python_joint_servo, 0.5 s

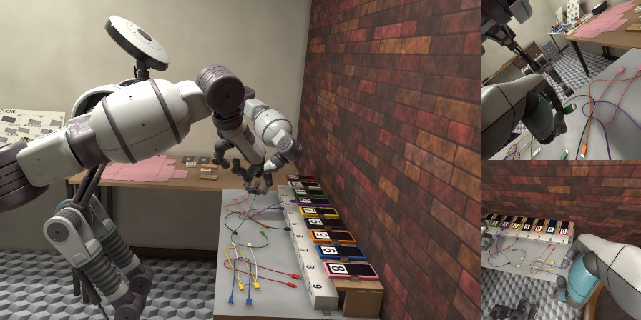R joints 137 100 -86 115 -67 92 -141, 453 -487 417, -34 50 -80, 90 -7 -42, 9, tips 24 37 133, 26 80 135, 8 54 93. L joints 120 29 -109 98 -55 93 56, 572 72 137, -3 0 -100, 99 -14 -3, 0, tips 24 -48 134, 29 -65 136, 9 -54 85. Torso joints 462. Base. Camera 435 -1366 707, 4 96 -28, 100 -2 6
right.servo_j([2.383, 1.742, -1.507, 2.007, -1.174, 1.602, -2.457])
right.gripper.move(0.009)
right.move_thumb(0.024, 0.037, 0.133)
right.move_index(0.026, 0.080, 0.135)
right.move_middle(0.008, 0.054, 0.093)
left.servo_j([2.087, 0.503, -1.909, 1.711, -0.963, 1.627, 0.974])
left.gripper.move(0.000)
left.move_thumb(0.024, -0.048, 0.134)
left.move_index(0.029, -0.065, 0.136)
left.move_middle(0.009, -0.054, 0.085)
torso.move(0.462)
base.move(0.000, 0.000, 0.000)

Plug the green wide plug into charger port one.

right.servo_j([2.383, 1.742, -1.506, 2.007, -1.175, 1.603, -2.457])
left.servo_j([2.187, 0.624, -2.064, 1.818, -1.227, 1.821, 0.369])
left.move_thumb(0.026, -0.063, 0.125)
left.move_index(0.030, -0.051, 0.127)
left.move_middle(0.009, -0.054, 0.084)
